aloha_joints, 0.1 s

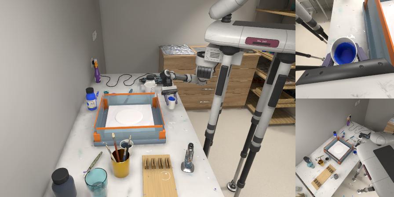R joints 84 58 -101 142 -71 92 -67, 411 101 96, -51 57 -64, 75 66 0, 57. Torso joints 659. Base. Camera 40 1225 797, 39 -78 -50, -89 -45 1
[1.474, 1.007, -1.763, 2.478, -1.240, 1.598, -1.163, 0.51, 0.659, 0.000, 0.000, 0.000]

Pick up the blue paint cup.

[1.362, 1.050, -1.572, 2.501, -1.095, 1.596, -1.048, 0.50, 0.659, 0.000, 0.000, 0.000]
